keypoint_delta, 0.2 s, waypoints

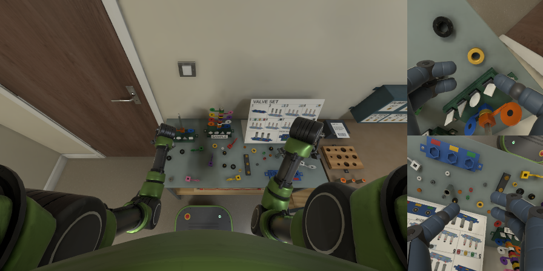R 388 637 283, 0 100 -1, -92 0 -38, 40, tips 0 -29 145, 12 28 146, -12 28 147. L -221 849 432, 0 100 0, -64 0 77, 43, tips 0 31 129, 12 -30 130, -12 -29 131. Base. Head 0 60. Camera 1700, 0 87 50, 100 0 0

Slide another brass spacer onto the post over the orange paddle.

R500500500504500502496500498t500501500i500499500m500500500 L500502500502501497496501503t500500500i500500500m500500500 B500500500
